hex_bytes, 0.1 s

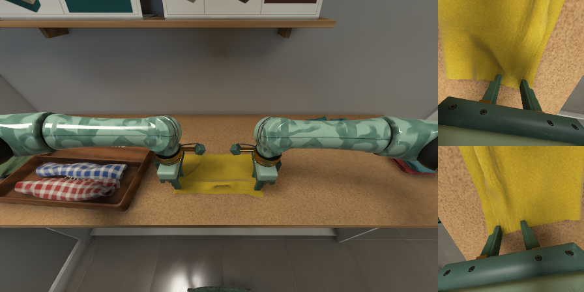R 126 432 257, -1 100 0, 2 0 100, 38. L -135 432 261, 0 100 0, -1 0 -100, 38. Base. Head 0 46. Camera 1267, 0 72 70, 100 0 0

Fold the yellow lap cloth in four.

7FD7F9800800800800A7B80080D800800800800A79800800800800800
